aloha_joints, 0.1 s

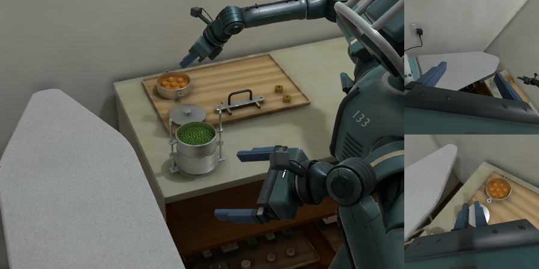R joints 96 83 -98 101 62 -54 -135, 533 -500 199, 64 -19 -74, -30 -96 -1, 14. L joints 15 71 44 136 -85 82 39, 362 312 450, 84 -37 -39, -27 -92 28, 110. Torso joints 431. Base. Camera 333 1161 1199, 8 -79 -60, -100 -8 -2
[0.256, 1.242, 0.776, 2.366, -1.487, 1.437, 0.676, 1.00, 1.668, 1.445, -1.717, 1.761, 1.083, -0.946, -2.350, 0.13, 0.431, 0.000, 0.000, 0.000]

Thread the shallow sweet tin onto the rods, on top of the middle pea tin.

[0.255, 1.244, 0.775, 2.364, -1.486, 1.436, 0.676, 1.00, 1.713, 1.420, -1.809, 1.604, 1.124, -0.884, -2.402, 0.13, 0.431, 0.000, 0.000, 0.000]
